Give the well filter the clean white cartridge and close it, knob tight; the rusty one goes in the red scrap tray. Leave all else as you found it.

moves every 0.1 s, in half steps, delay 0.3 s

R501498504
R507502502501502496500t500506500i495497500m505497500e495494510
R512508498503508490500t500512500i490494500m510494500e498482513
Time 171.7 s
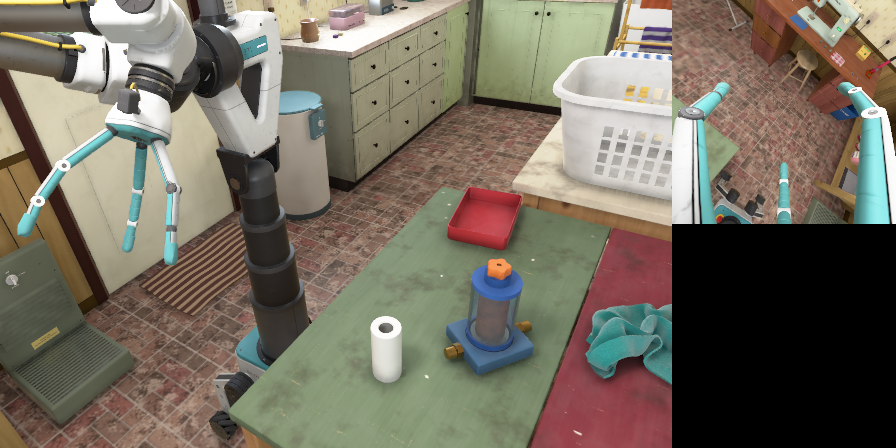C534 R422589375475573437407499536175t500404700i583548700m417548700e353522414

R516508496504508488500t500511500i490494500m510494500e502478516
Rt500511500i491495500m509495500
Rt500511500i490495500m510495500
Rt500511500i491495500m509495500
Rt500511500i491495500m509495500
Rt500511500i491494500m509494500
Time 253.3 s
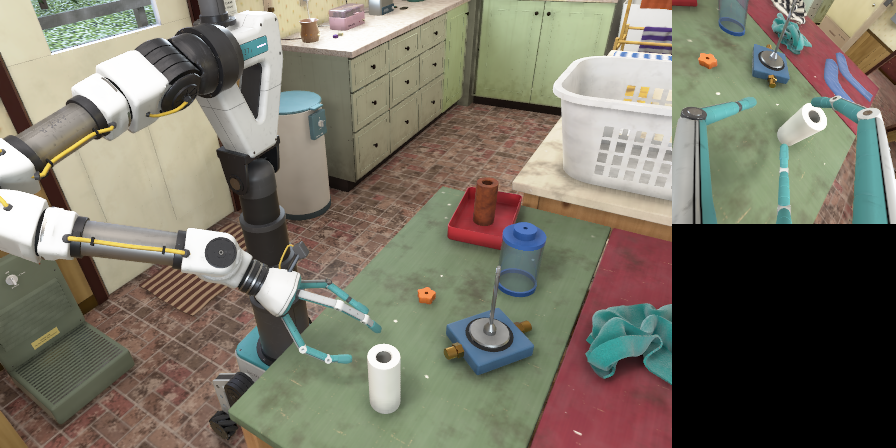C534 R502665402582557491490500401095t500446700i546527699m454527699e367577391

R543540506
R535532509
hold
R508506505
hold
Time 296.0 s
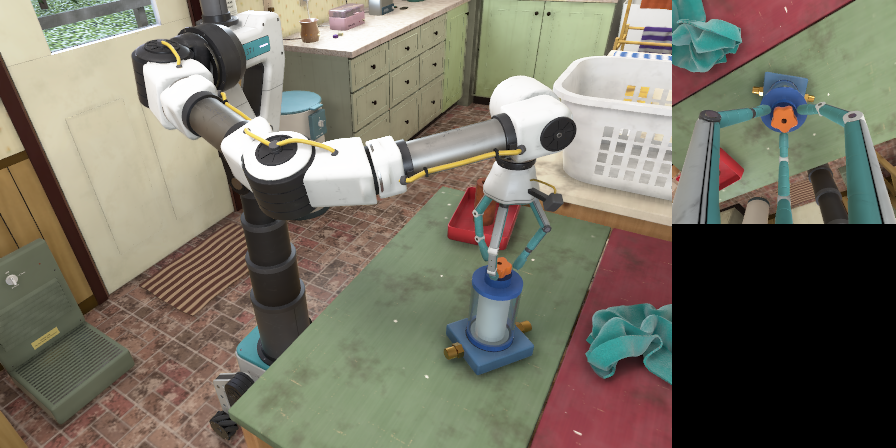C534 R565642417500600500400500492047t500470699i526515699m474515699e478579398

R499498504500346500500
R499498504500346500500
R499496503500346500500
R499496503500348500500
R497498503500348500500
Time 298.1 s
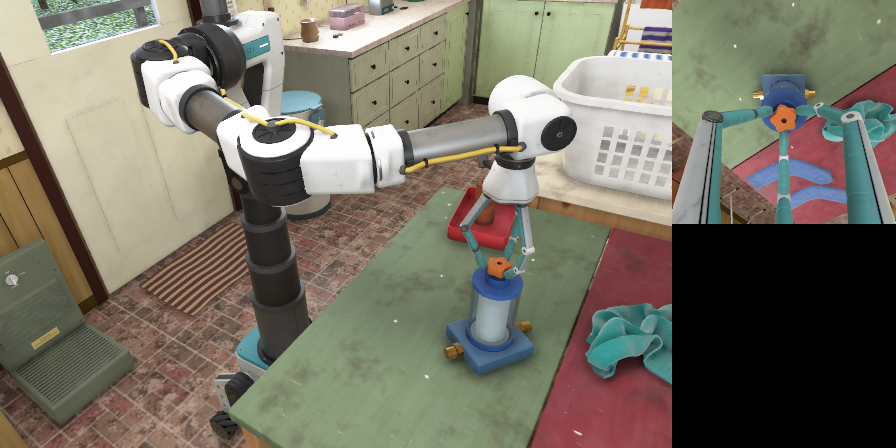C534 R564641417500600500598500480040t500474699i523513699m478513699e478573397

R499498504500584500500t500510497i487494496m512492496
R499500504500614500500t500520493i474486491m525484490
R499498503500638500500t500527490i466481486m534480485
R499498504500648500500
R499498503500652500500i468480486
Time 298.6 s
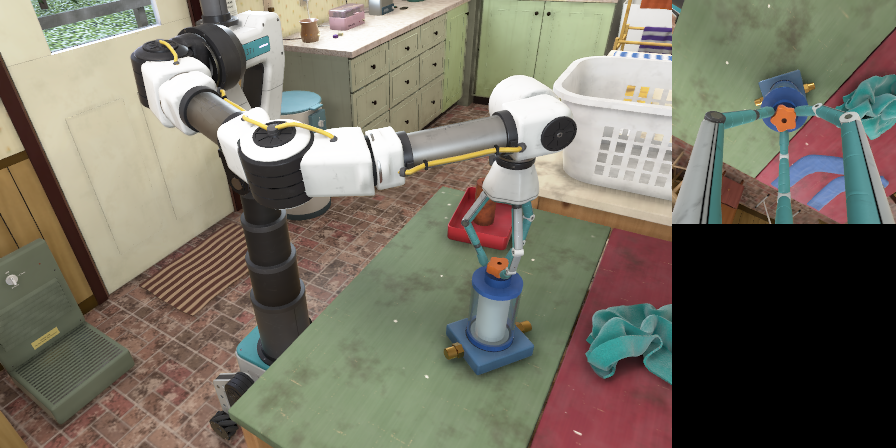C534 R564641417500600500585500448035t500477699i521512699m480512699e478574397

R499498503500654500500
R499498503500654500500
R499498503500654500500
R499498503500654500500e504518505
R499498503500654500500
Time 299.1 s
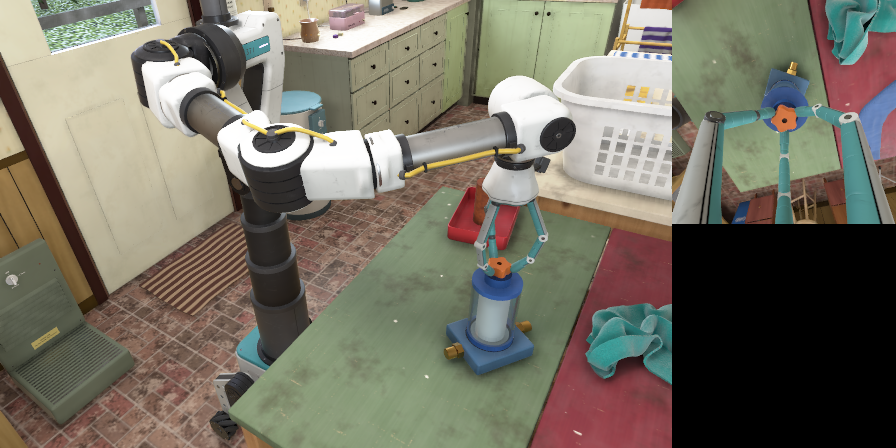C534 R564641417500600500502500400033t500478698i520512699m481512699e477575397

R499498503500654500500
R499498503500654500500
R499498503501654502500
R499498503501654502500
R499498503500654500500
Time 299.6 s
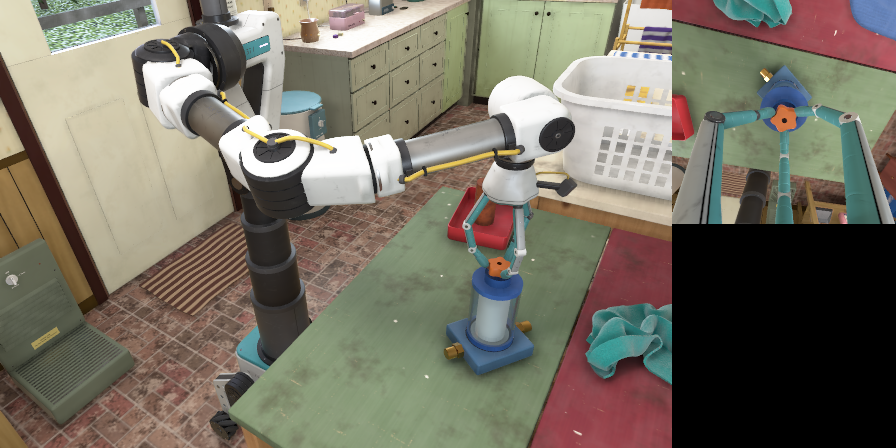C534 R564642417500600500414501448033t500478698i521512699m481512699e477578397

R497498503498654501500
R497498503498652501500
R497498503500652500500
R497498503500654500500
R497498503500654500500
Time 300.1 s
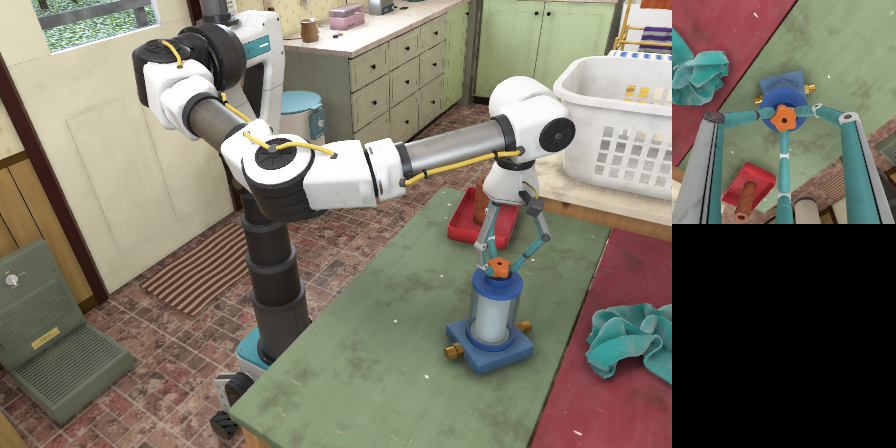C534 R565642417500600500413500549033t500477698i521512699m481512699e478580398

R498498505500654500500e505522509
R498498505500654500500
R498498505500654500500
R498498505500654500500
R498498505500652500500
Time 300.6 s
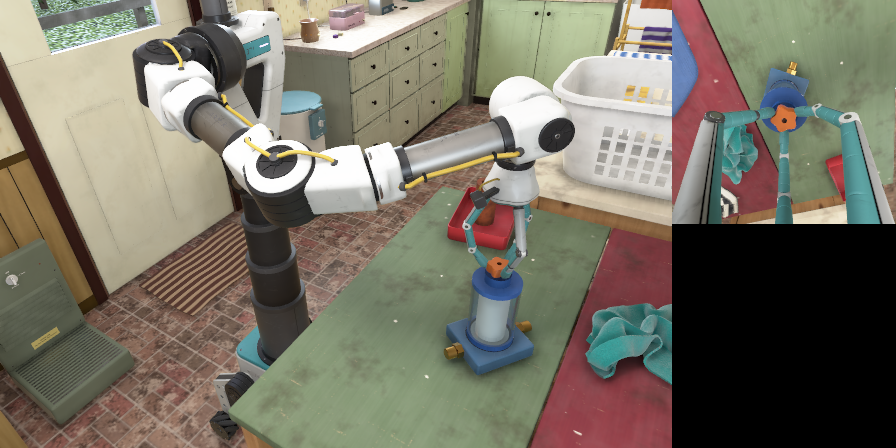C534 R565642417500600500498500600033t500477698i520512699m481511699e478583399

R498498505500646500500
R499498504500606500500t500525492i468479486m532480485
R499498504500562500500
hold
hold
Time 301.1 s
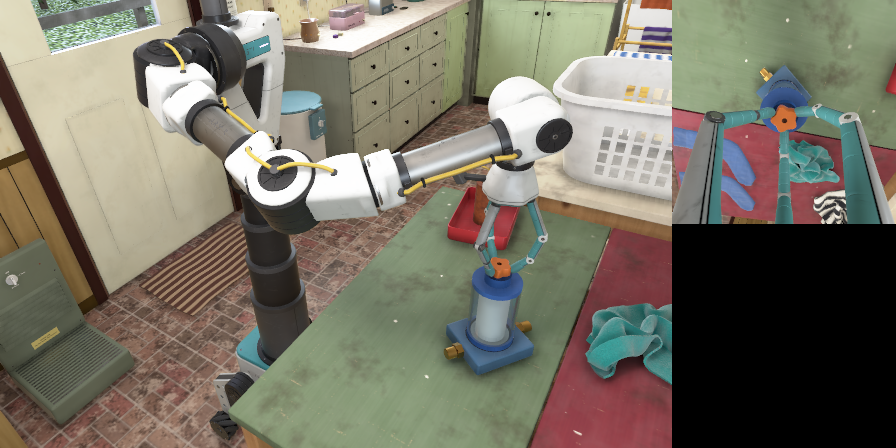C534 R564642417500600500585500553033t500478698i520512699m481512699e478587400

hold
hold
R499498504500496500500t500513496i483489494m517490494
R499498504500492500500t500501500i500500501m500500501
R499498504500486500500t500499500i501500500m499500500
R499498504498478501500t500499500i501501500m499501500
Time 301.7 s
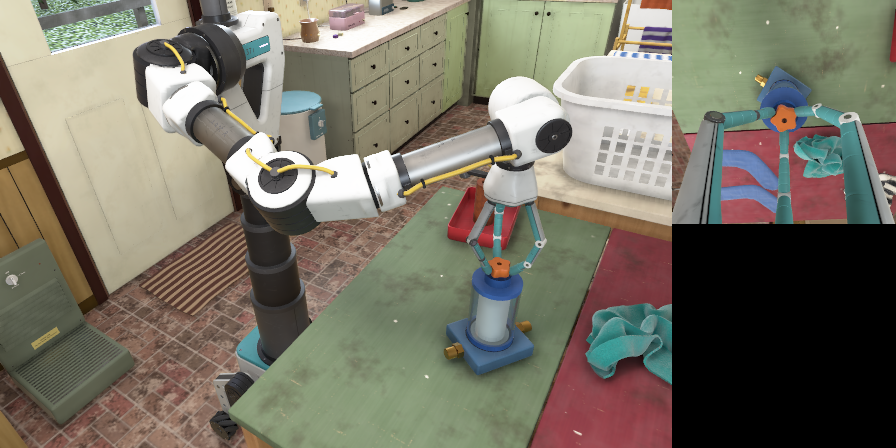C534 R564642417500600500593499537033t500477698i521512699m481512699e478588400

R499498504498464501500t500499499i502501499m500501499
R499498504500446500500t500498500i502501500m499502500
R499496503500416500500t500497500i502501500m498502500
R499496503500386500500t500498500
R499496503500362500500t500500499i501500500m500501500
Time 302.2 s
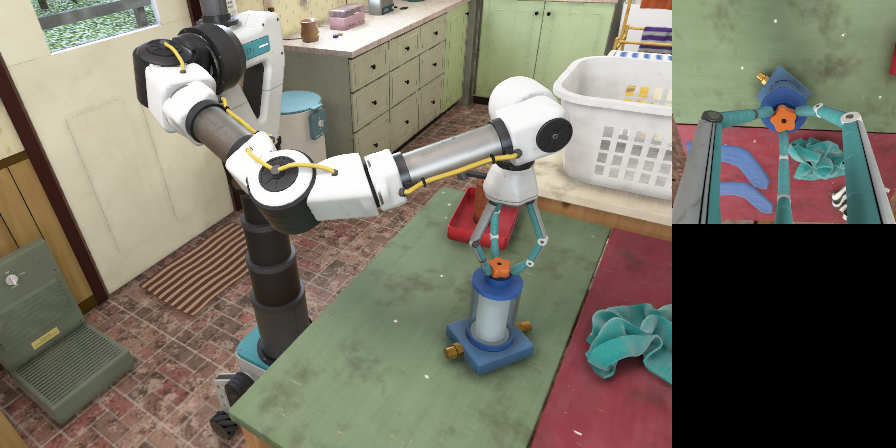C534 R564642417500600500586500550039t500474698i523514699m477513699e478587401

R499498503500352500500t500499500i501500500m499501500
R499498503500348500500t500498501i502501500m498501500
R499498503500348500500
R499496503500346500500t500499501
R499498503500346500500
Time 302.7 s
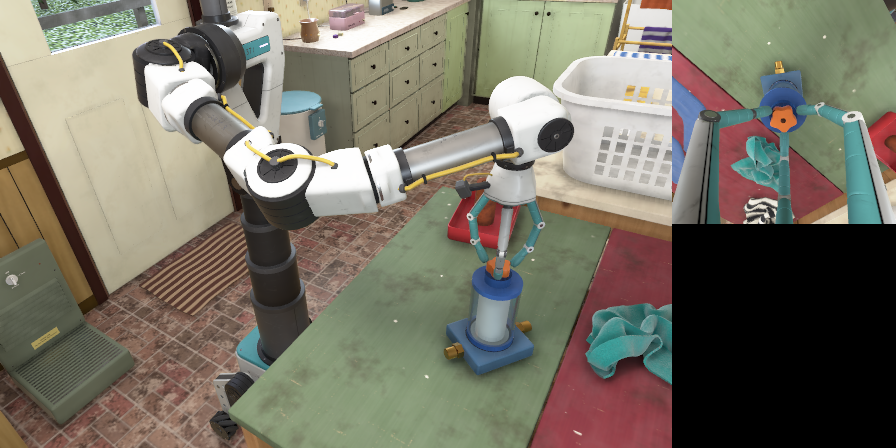C534 R564642417500600500523500597044t500472698i525514699m476515699e478584399

R499498503500346500500
R499498503500346500500
R499498503500346500500e499494498
R499498503500348500500
R499498503500348500500
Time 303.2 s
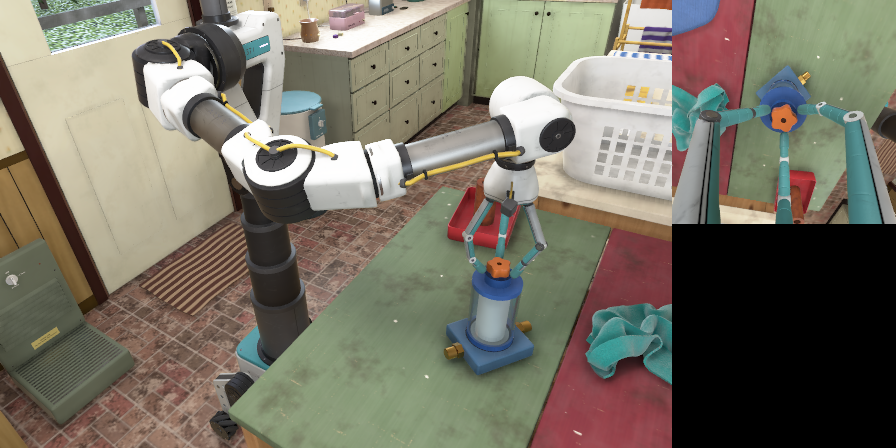C534 R564642417500600500427500568047t500470699i526515699m474515699e478581398

R499496503500348500500
R499496503502346499500
R499496504502346499500
R499498503502346499500
R499498504500346500500
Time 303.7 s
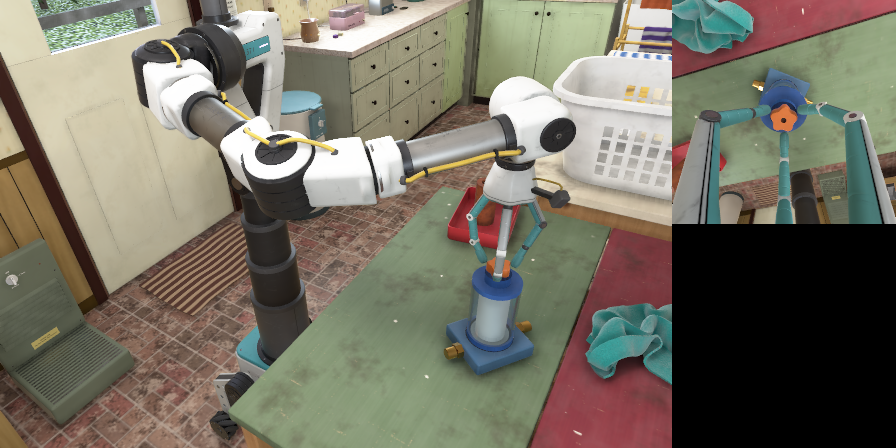C534 R564642417500600500404499472047t500470699i526515699m474515699e478579398

R499498503499346498500
R499498504499346498500
R499498503500346500500
R499498503500348500500
R501498502500348500500
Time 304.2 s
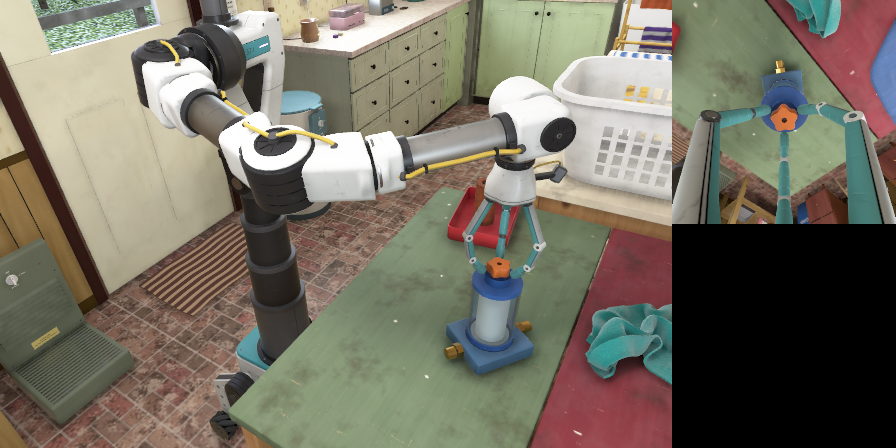C534 R564642417500600500477500403047t500470699i526515699m474515699e478576397

R501496502500348500500
R499496503500346500500
R499496503500354500500
R499498503500392500500
hold
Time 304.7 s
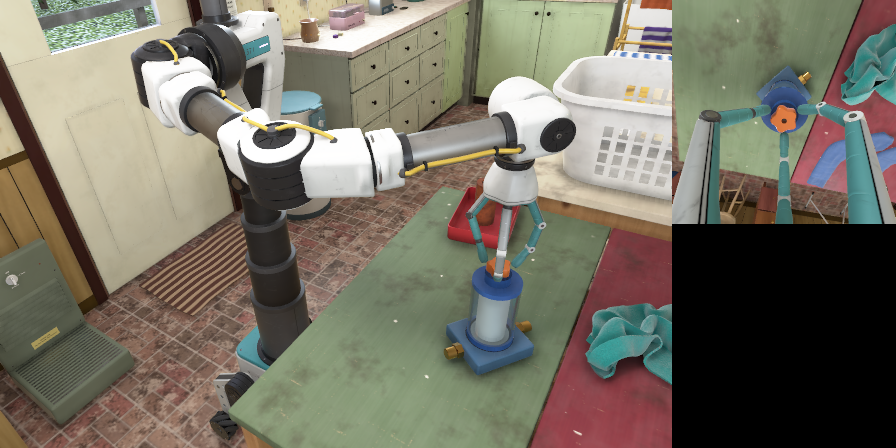C534 R564642417500600500572500431047t500470699i526515699m474515699e477574397

hold
hold
R499498504500498500500
hold
hold
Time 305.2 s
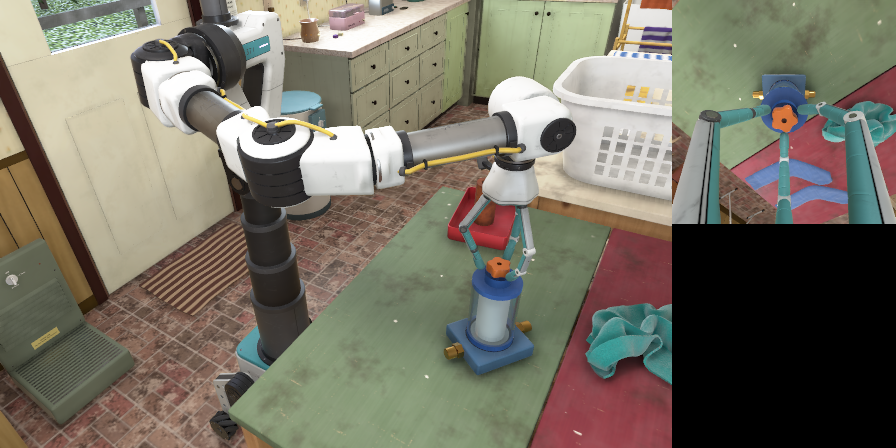C534 R564642417500600500598500482047t500470699i526515699m474515699e477573396

hold
R499496503500504500500t500505500i497498500m504497500
R499496503500508500500
R499496503500516500500t500505500i497498500m504497500
R499498503500522500500t500505500i497498500m504498500
R499498503500536500500t500499500i497498501m504498500
R499498504500552500500t500499500i497498501m499500500
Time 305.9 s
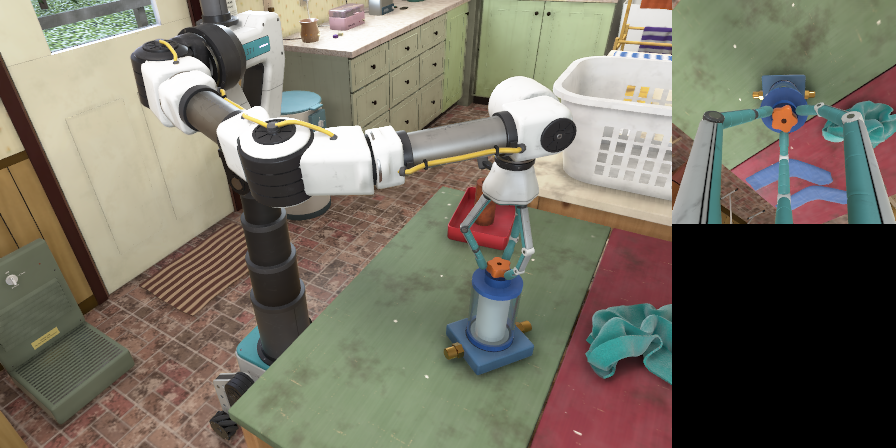C534 R564642417500600500598500480040t500475699i523514699m478513699e477573396

R499498504498584501500t500511497i489494497m511492496
R499498504498614501500t500523493i477488491m524485491
R499498503498638501500t500522493i476488490m525483490e501516504
R499498503500648500500t500520494i478489492m523483491
R499496503500652500500t500519494m523482490
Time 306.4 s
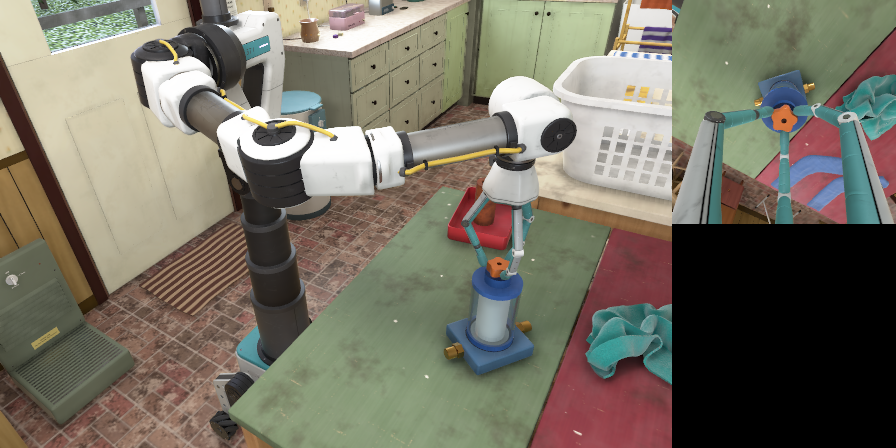C534 R564642417500600500585500448035t500476699i521511699m480513699e477573397

R499496503500654500500
R499496503500654500500i478489491
R497496503500654500500m522481491
R497496503500654500500
R497496503498654501500t500521494i475489491m523480490
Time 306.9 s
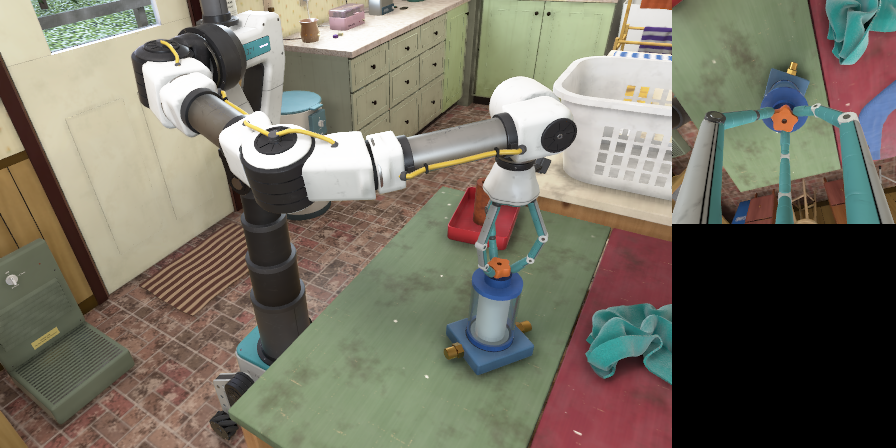C534 R565642417500600500502500400034t500477699i520511699m481513699e478576397

R497496503498654501500t500524492i472487489m526478488
R498496505498654501500t500526491i469485487m530476486
R498496505500654500500t500528490i468484486m531475485
R498496505500654500500
R498496505500652500500t500527491i468485486
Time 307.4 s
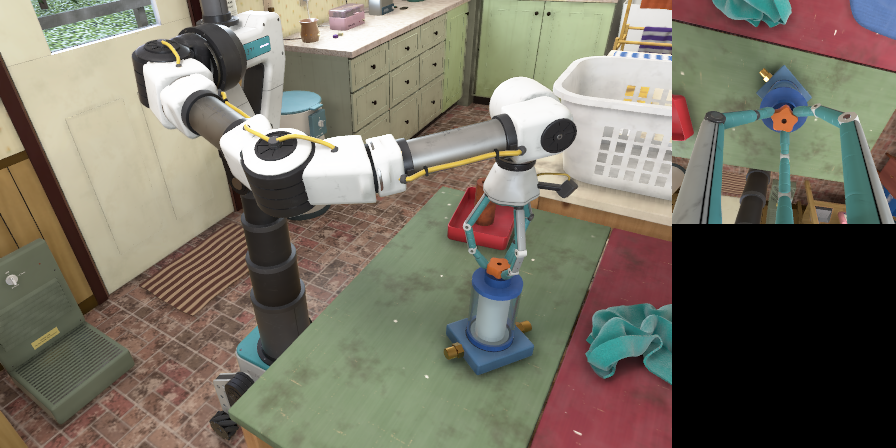C534 R565642417500600500414500449033t500477699i520511699m480513699e478577397

R498496505500652500500e505520507
R498496505500652500500
R498496505500654500500
R498496507498654501500
R500496506498654501500
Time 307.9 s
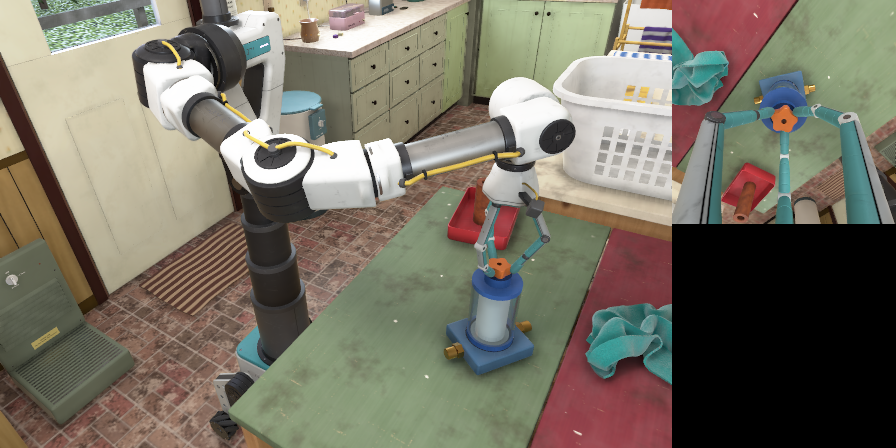C534 R564642417500600500412500548033t500477699i519511698m480513699e477580398

R500496506501654502500
R499496504500654500500
R499496504500654500500m531474485
R499494504500652500500
R501494504500654500500t500520494i478490492m522479490
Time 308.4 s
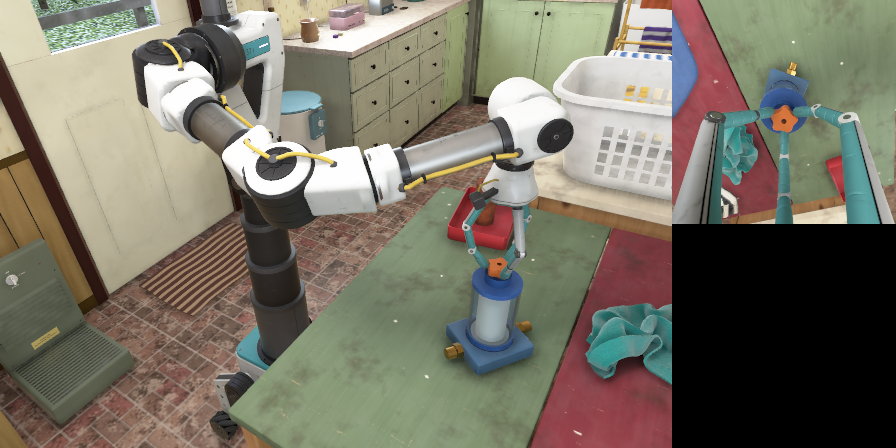C534 R564642417500600500498500600033t500477699i519511698m480512699e478583399

R501494504500646500500t500519494i479490492m521480490
R501496504500608500500
R501496502500562500500t500522493i475488490m525478488
Rt500521494i477489492m524479490
Rt500524493i474487490m527478488
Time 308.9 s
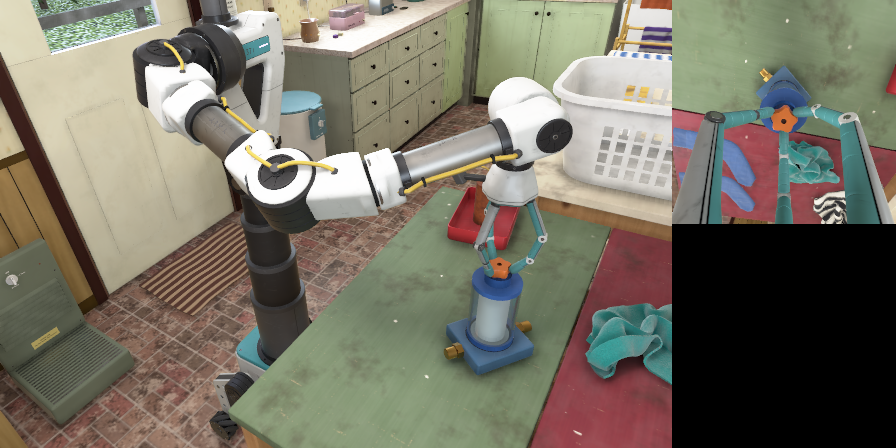C534 R564642417500600500585500553034t500477699i519511698m479512699e478586400

R499494503t500527491i471485487m530476485
Rt500528490i469484486m532475484
hold
R499494503500496500500t500514496i484492495m516487494
R499494503500494500500t500500501i500500501m500500501
R499496503500488500500t500499500i501500500m499500500
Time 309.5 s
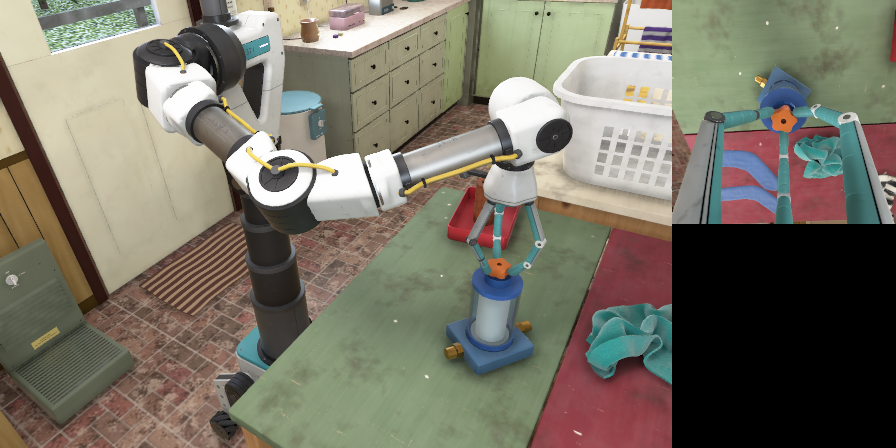C534 R564642417500600500593500537033t500477699i519511698m479512699e478587400

R499496503500482500500t500499500i501500500m499501500
R499498503500472500500t500499499i501501499m499501499
R499498503500458500500t500498499i502501499m498501499
R499498503500432500500t500497500i503501500m498501500
R499498503500400500500t500498500i502501500m498501500
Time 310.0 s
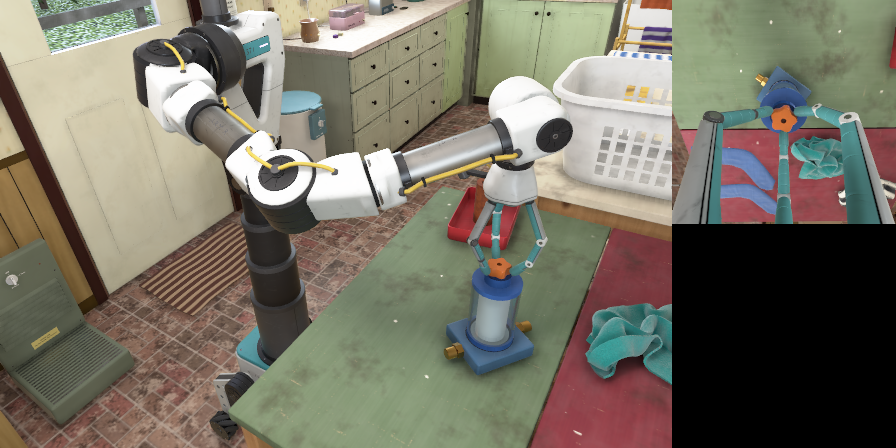C534 R564642417500600500590500543038t500474699i521512699m477513700e478587400

R499498503500372500500i502501500
R499498503500356500500t500499500i502501500m499501500
R499498503500350500500t500499501i502501501e501490497
R499496503500348500500
R499496503500346500500
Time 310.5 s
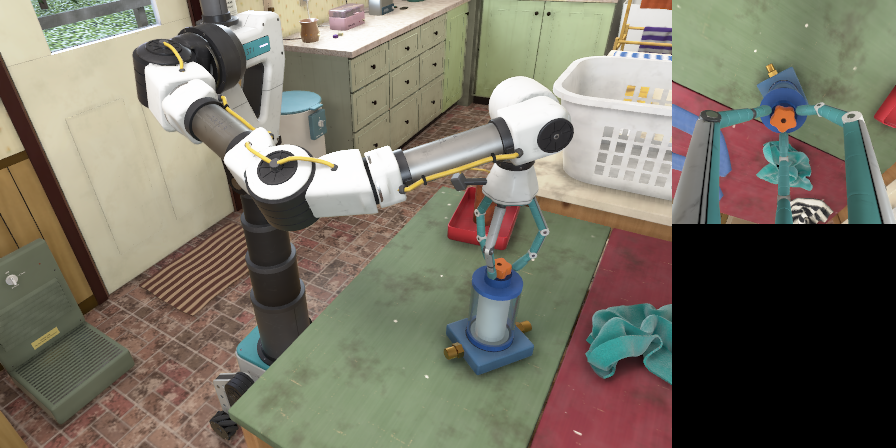C534 R564642417500600500551500586044t500471699i524514699m475514699e478585400

R499498503499346498500
R499498503500346500500
R499498504500346500500
R501496502500346500500
R499498504500348500500
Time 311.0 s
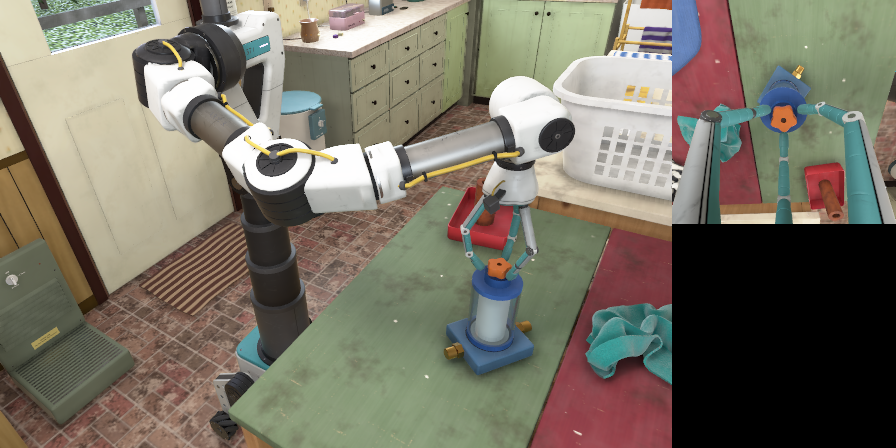C534 R564642417500600500452500588047t500470700i526515700m474515699e478582399

R499498503500348500500
R499498503500348500500
R499496503502346499500
R499498503502346499500
R499498503502346499500
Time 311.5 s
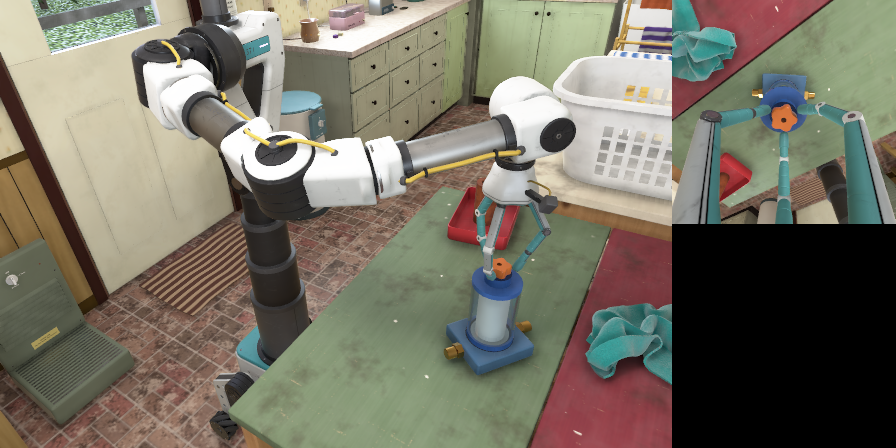C534 R564642417500600500400500502047t500470700i526515700m474515699e478579398

R499498504499346498500
R499496504499346498500
R499496504500346500500
R499496503500348500500
R499498503500348500500
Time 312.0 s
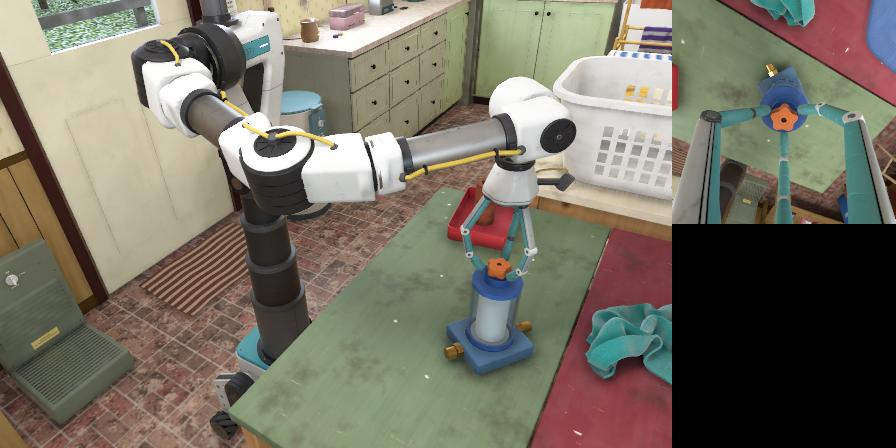C534 R564642417500600500448500415047t500470700i526515700m474515699e478576397

R499498503500346500500
R499498503500346500500
R499498503500346500500
R501498502500348500500
R499498503500372500500
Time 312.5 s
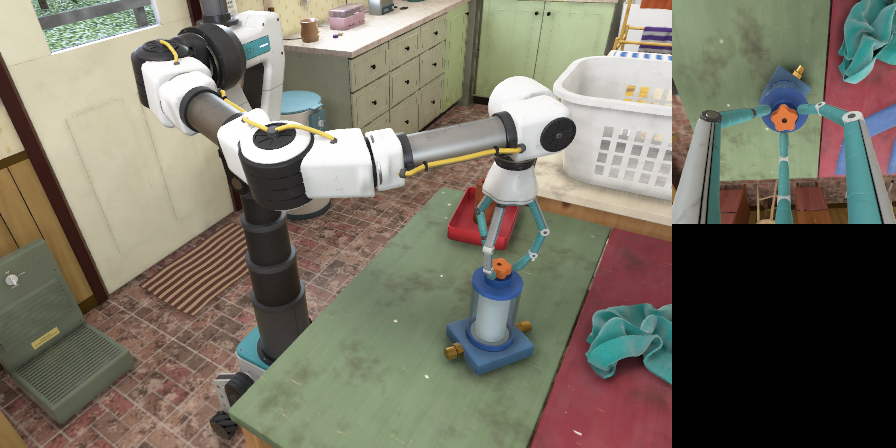C534 R564642417500600500548500412047t500470700i526515700m474515699e477574397

R499498503500416500500
hold
hold
hold
hold
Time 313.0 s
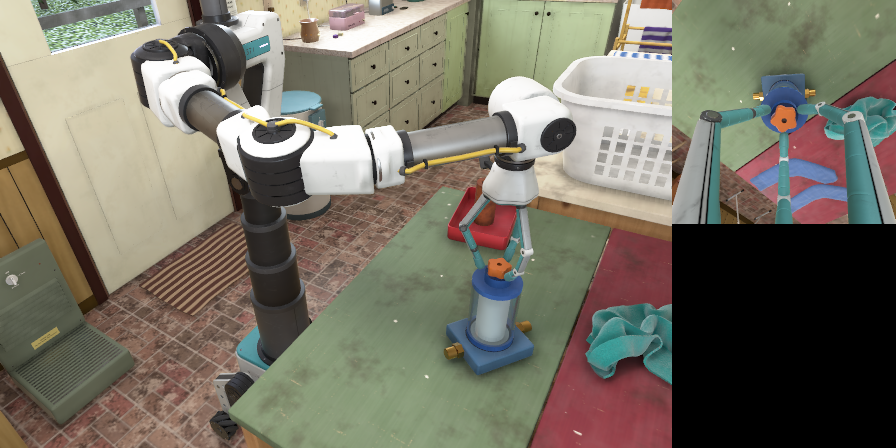C534 R564642417500600500598500479047t500470700i526515700m474515699e477573396

R499496504500504500500t500503500i497499500m502499500
R499498504500508500500t500506500i495497500m504498500
R499498504500514500500
R499498503500522500500t500506500i496497500m504498500
R499498503500536500500t500501500i496497500m504498500
R499498503500552500500t500506498i494497498m505496498e501512502
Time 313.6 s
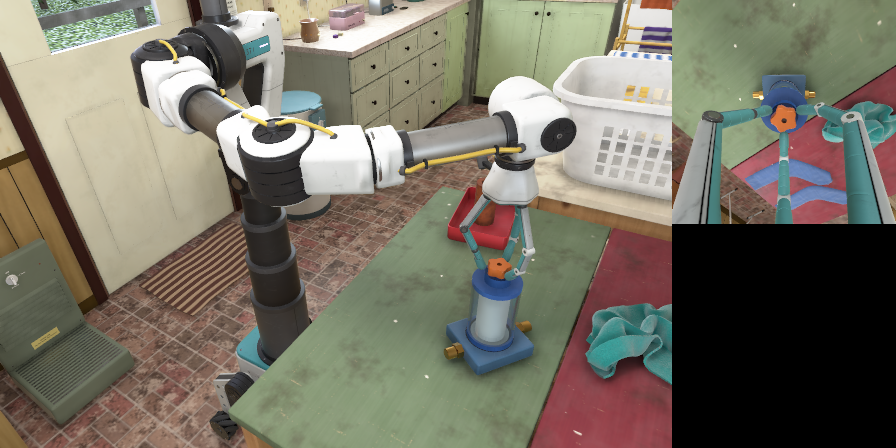C534 R564642417500600500598500481041t500474700i523514700m476514699e477573396

R499498503500584500500t500516495i480490493m517488494
R499498503500616500500t500526491i468483487m529481488
R499498503498638501500t500521493i474486490m524484491
R499498503498648501500t500519494i476487491m522484491
R499498503498652501500i475488491
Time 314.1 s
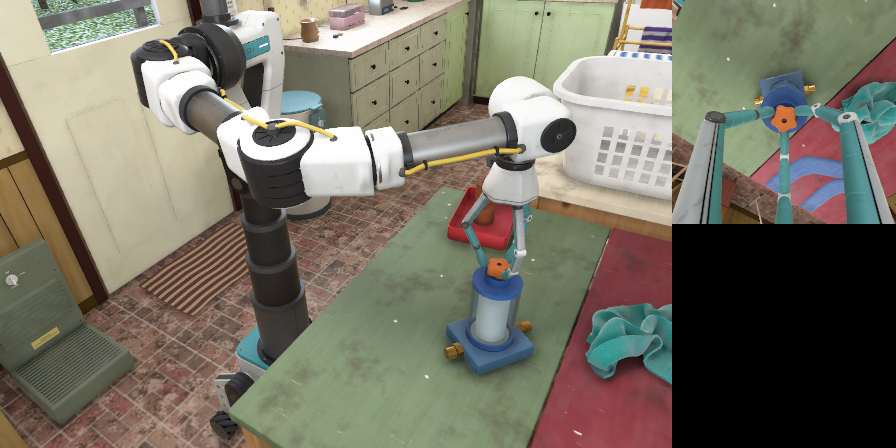C534 R564642417500600501589500455035t500477699i521511699m479513699e477574397

R499498503500654500500
R499498503500654500500
R499498503500654500500t500522493i472486489m525481490
R497498503500654500500t500524492i468484487m528479488
R497498503500654500500t500527490i465482484m531478485
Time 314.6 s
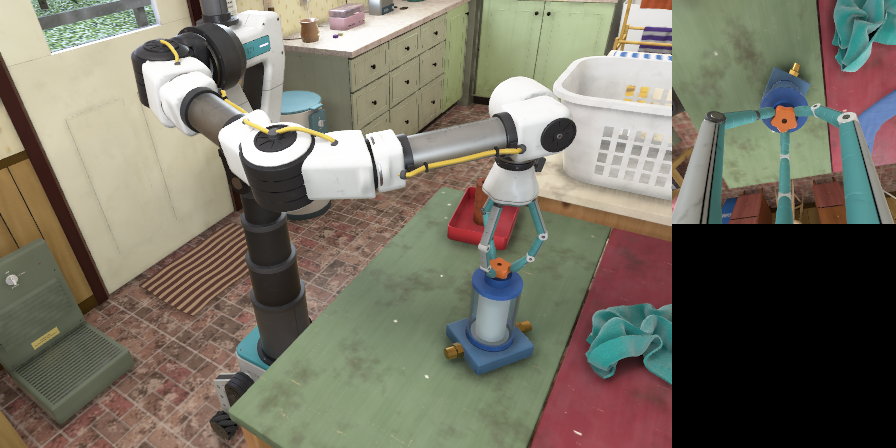C534 R565642417500600500512500401033t500477699i520511699m480513699e478575397

R497498503500654500500
R497496503500654500500i465483485
R498496505500652500500m531477485e504516505
R498496505500652500500
R498496505500652500500
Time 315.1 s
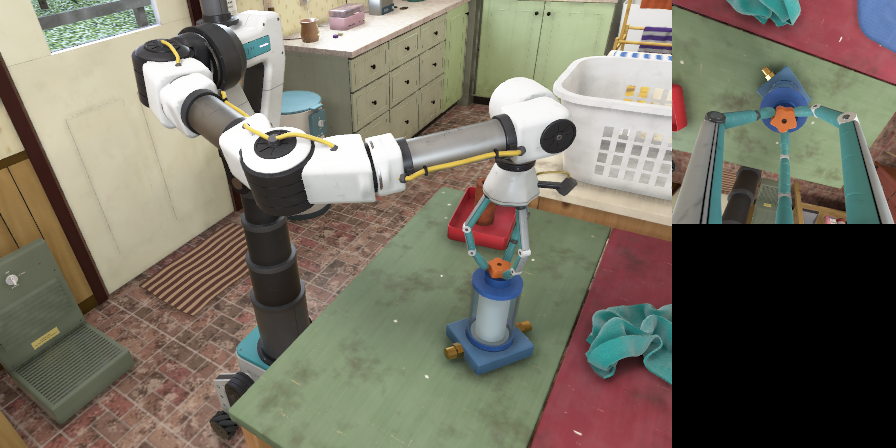C534 R565642417500600500420500440033t500478699i520511699m480513699e477577397

R498496505500654500500
R498496507500654500500
R498496507500654500500
R498496507500654500500
R500498506500654500500
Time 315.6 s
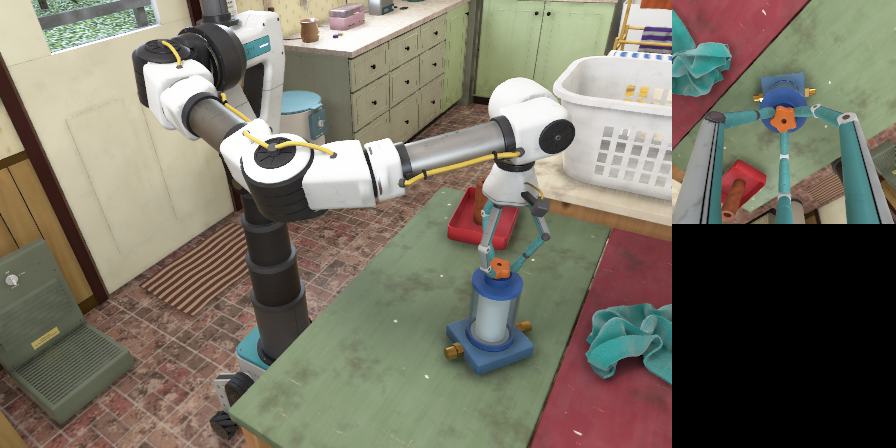C534 R564642417500600500408500539033t500477699i519511699m480512699e477580398

R500496506500654500500e506524511
R499496504500652500500
R499498504500652500500
R501496504500654500500
R501498504500654500500
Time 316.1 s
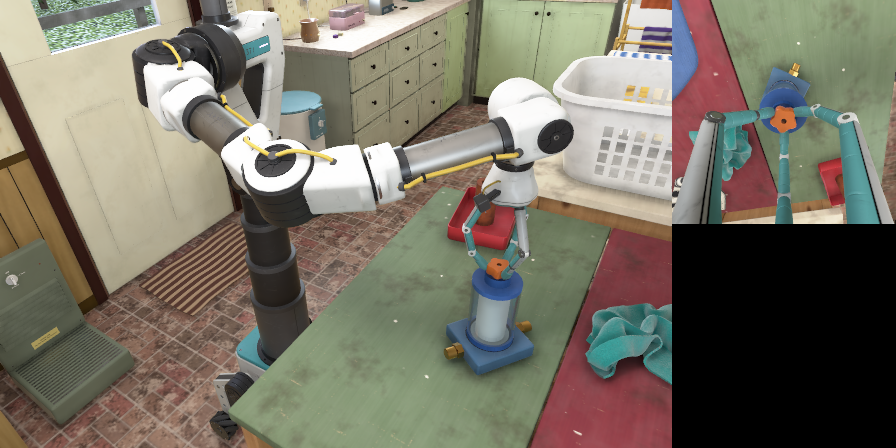C534 R564642417500600500488500599033t500477699i519511699m480512699e478583399

R501498504500646500500
R501496504500608500500
hold
hold
hold
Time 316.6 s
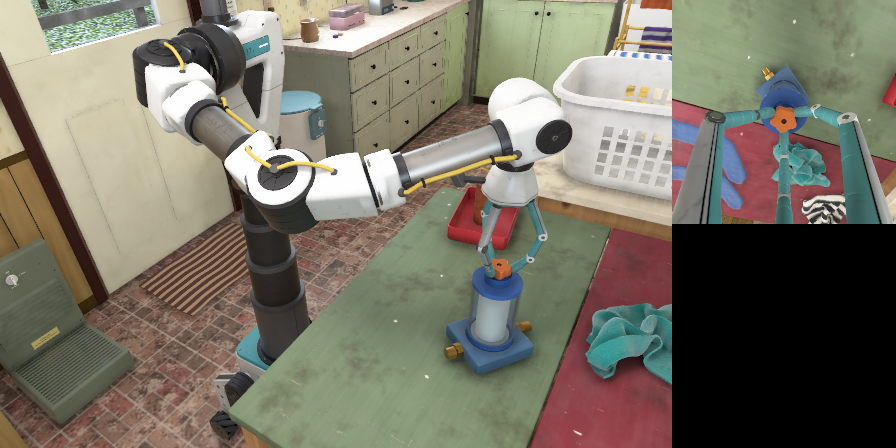C534 R564642417500600500579500561033t500477699i519511699m480512699e478587400

hold
hold
R499496503500496500500t500514496i482491494m516488494
R501496502500492500500t500501500i500500501m500500501
R501496502500484500500t500499500i501500500m499500500
R499498503500478500500t500499500i501501500m499501500
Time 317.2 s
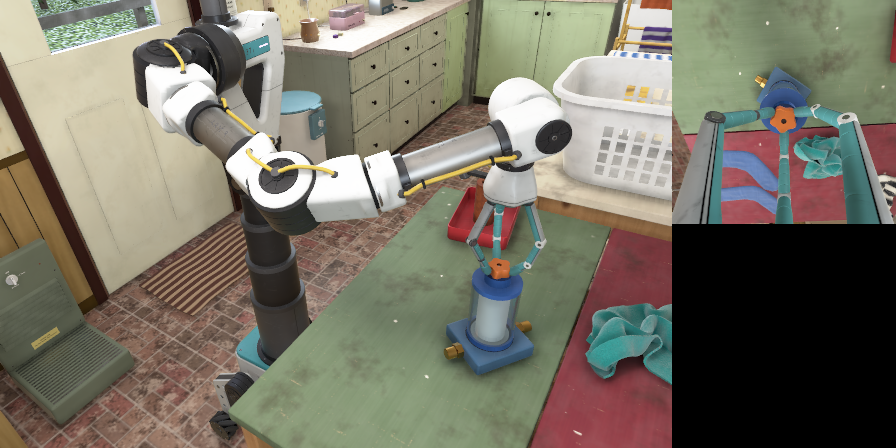C534 R564642417500600500593500537033t500477699i519511699m480512699e478588401

R499498503498464501500t500499499i501501499m499501499
R499498503498448501500t500499500i502501500m498502500
R499498503500416500500t500497500i503501500m498502500
R499498503500384500500t500498500
R499498503500362500500i503502500
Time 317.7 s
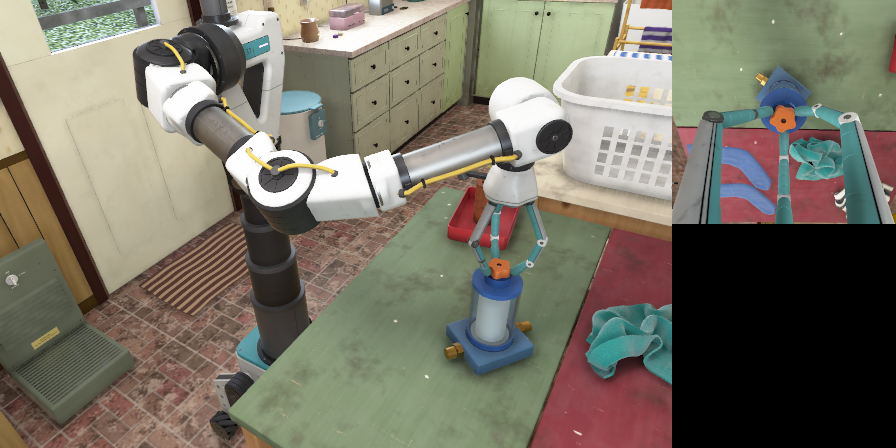C534 R564642417500600500588500547039t500474699i521513699m477513699e478587400

R499498503500352500500t500499500m499500500
R499498504500348500500
R499498503500348500500t500499501m499500500
R499496503500346500500
R499498503500346500500t500499500
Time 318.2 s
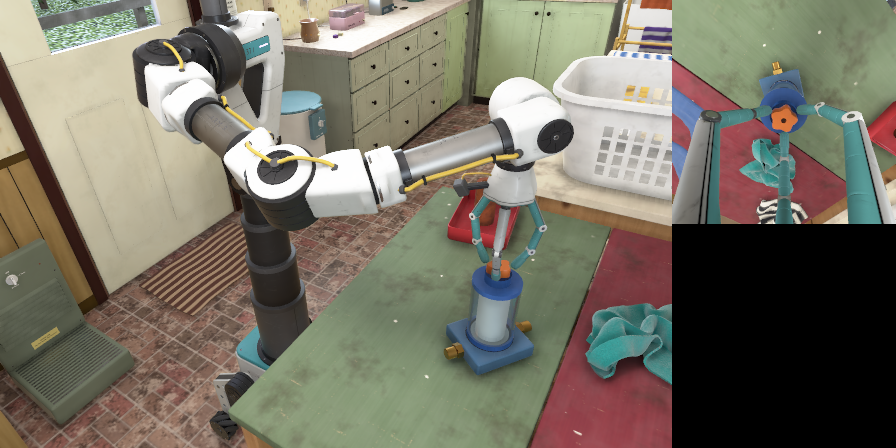C534 R564642417500600500533500595045t500471699i525515699m475515699e478584399

R499496503500346500500
R499496503500346500500
R499498503500348500500
R499498503500348500500
R499498503500348500500
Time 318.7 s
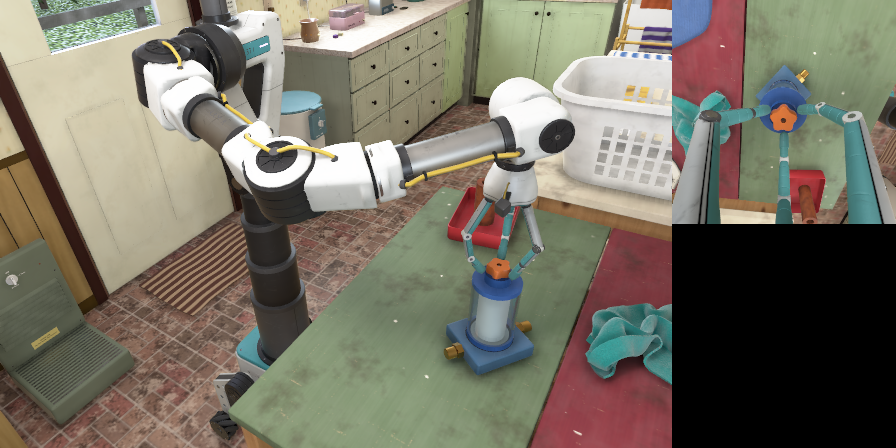C534 R564642417500600500435500576047t500470699i526515699m474515699e478581398

R499496504502346499500
R499498504502346499500
R499498504502346499500
R499498503500346500500
R499498503499346498500
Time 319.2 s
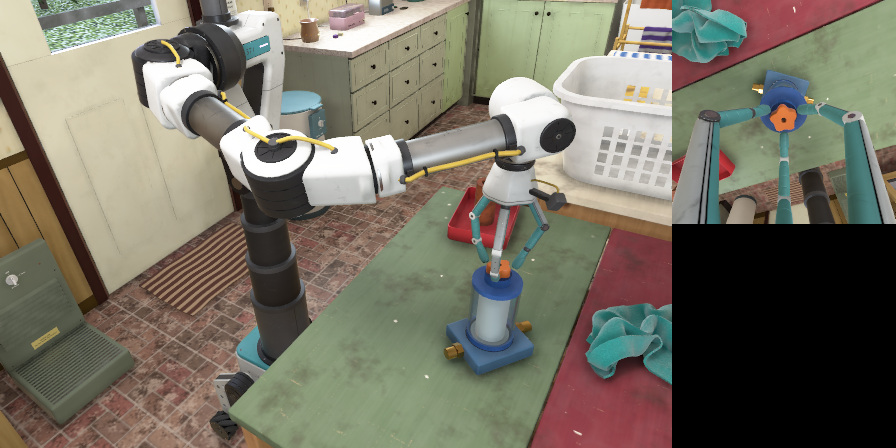C534 R564642417500600500402500482047t500470699i526515699m474515699e478578398

R499496503499346498500
R499498503500346500500
R499498503500348500500e500498500
R499498503500348500500
R499498504500348500500
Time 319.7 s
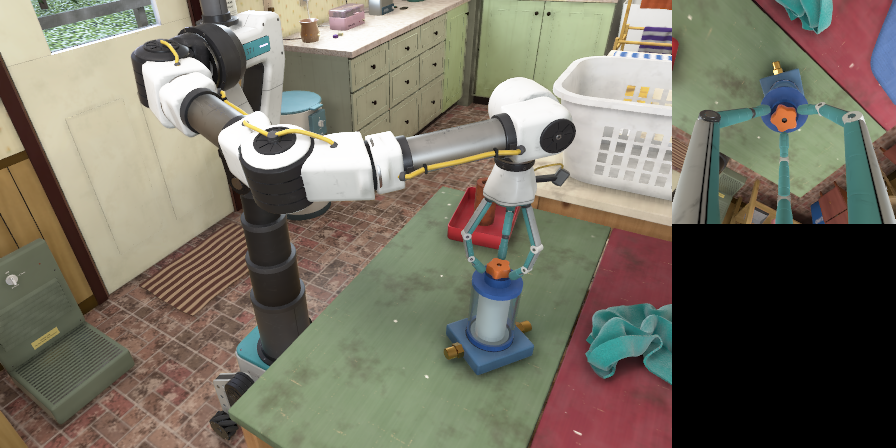C534 R564642417500600500467500406047t500470699i526515699m474515699e477576397

R499496503500346500500
R499496503500346500500
R501496502500354500500
R501498502500392500500
hold
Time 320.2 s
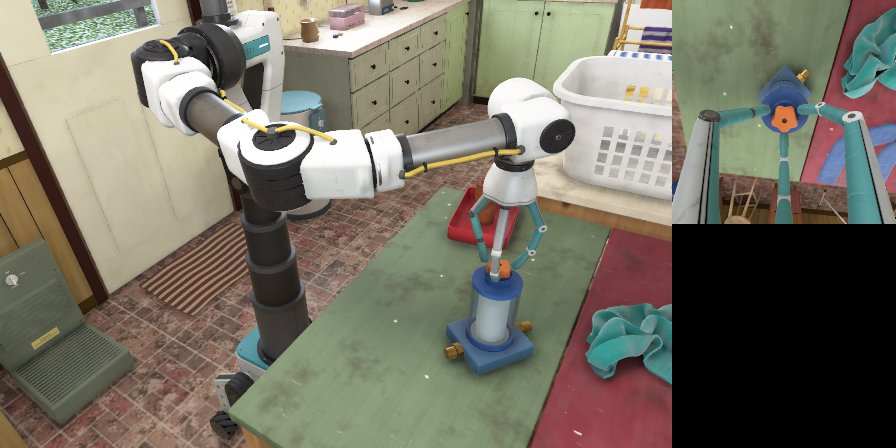C534 R564642417500600500565500424047t500470699i526515699m474515699e477574397

hold
hold
hold
hold
R499496504500504500500t500504500i496497500m504498500
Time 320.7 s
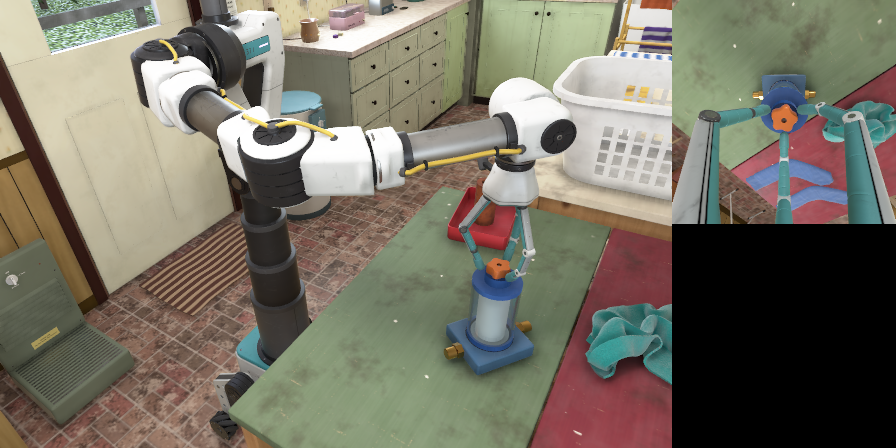C534 R564642417500600500598500482047t500470699i526515699m474515699e478573397

R499496504500508500500
R499498504500514500500t500504500i496498500m503498500
R499498503500522500500t500504500i496498500m503498500
R499498503500534500500t500504500i496498500m503498500
R499498503500552500500t500499500i499500500m500499500
R499498503498580501500t500509497i487493496m512492496
